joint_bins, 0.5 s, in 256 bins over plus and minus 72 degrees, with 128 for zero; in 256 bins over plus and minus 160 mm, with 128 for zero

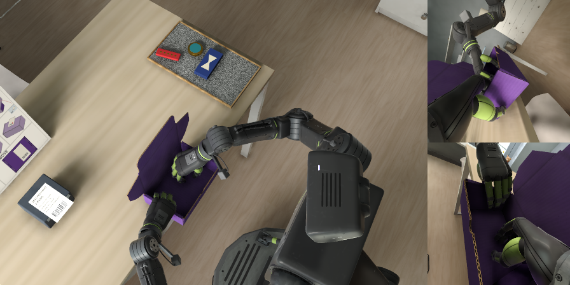R joints 31 31 -42 113 43 -75 8, 442 -78 797, -2 2 -100, 72 69 0, 22, tips 14 28 124, 21 65 125, 4 65 125, -13 65 121, -28 67 109. L joints 35 39 -48 101 87 -50 -71, 464 60 808, 37 -30 -88, 14 95 -27, 23, tips 15 -33 125, 21 -72 126, 4 -70 126, -13 -69 122, -28 -67 110. Torso joints 372. Base. Camera 159 422 2306, 16 -39 -91, -89 -46 4

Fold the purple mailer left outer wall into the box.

128 128 128 128 128 128 128 66 129 129 129 128 127 128 128 129 129 128 128 128 128 128 128 128 129 128 129 128 128 129 0 132 102 114 127 145 122 128 137 125 128 132 127 129 131 127 128 128 128 128
